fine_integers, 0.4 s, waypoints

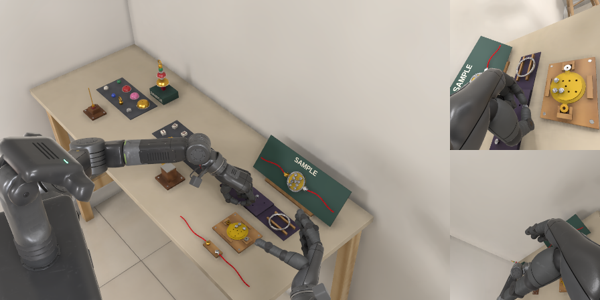R 467 -49 346, -28 94 17, 95 29 -5, 96, tips 15 -12 123, 21 106 124, 4 106 125, -13 107 122, -28 104 102. L 525 300 35, 6 -5 -100, -78 62 -8, 0, tips 17 -35 106, 19 -55 108, 7 -43 69, -10 -41 61, -22 -40 55. Camera 115 -667 1228, 26 69 -68, 92 -39 -4
46706,-4922,34622,-9143,-11608,-10138,9600,1495,-1202,12307,2111,10563,12425,395,10632,12533,-1254,10667,12163,-2814,10435,10223,52453,29984,3544,-13545,27932,-1165,0,1744,-3461,10595,1870,-5507,10773,667,-4338,6875,-1005,-4060,6148,-2179,-4031,5535

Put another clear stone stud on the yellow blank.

46720,-4907,34611,-9139,-11620,-10147,9600,1492,-1200,12307,2112,10562,12425,393,10631,12533,-1256,10666,12164,-2815,10434,10224,49981,23651,2833,-13707,27869,-1150,20,1739,-3543,10526,1892,-5298,10654,660,-4336,6862,-1018,-4016,6167,-2151,-4034,5528
